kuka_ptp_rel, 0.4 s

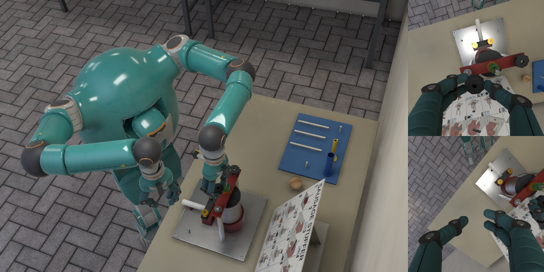R joints 126 59 -89 85 118 -96 -22, 490 -154 351, -1 0 -100, 27 96 0, 27, tips 0 -22 145, 12 22 147, -12 21 147. L joints 116 34 -76 69 -75 97 163, 525 16 291, 1 0 -100, -23 97 0, 25, tips 0 21 145, 12 -21 146, -12 -23 147. Torso joints 467. Base. Camera 1176 -390 1463, -55 32 -77, 60 79 -10

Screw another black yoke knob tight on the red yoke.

R: PTP_REL {A1 -0.04, A2 0.15, A3 0.00, A4 0.10, A5 0.00, A6 0.03, A7 -0.05}
R: GRIP(27.3)
L: PTP_REL {A1 -2.55, A2 -4.12, A3 -1.82, A4 -2.74, A5 -2.31, A6 -3.51, A7 0.69}
L: GRIP(10.7)
